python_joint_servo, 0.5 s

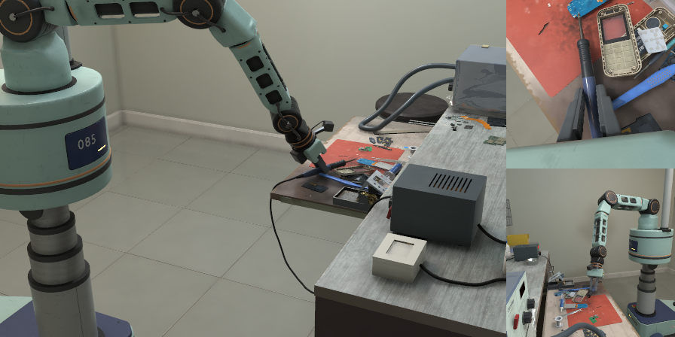R joints -14 80 23 80 -15 -4 -30, 605 407 726, 28 49 -83, 86 -51 0, 16. Torso joints 223. Camera 1214 -1195 1490, -42 81 -40, 89 45 -2
arm.servo_j([-0.249, 1.393, 0.408, 1.398, -0.270, -0.073, -0.531])
arm.gripper.move(0.016)
torso.move(0.223)

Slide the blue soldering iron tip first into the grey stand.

arm.servo_j([-0.352, 1.195, 0.257, 1.491, -0.071, 0.040, -0.343])
arm.gripper.move(0.000)
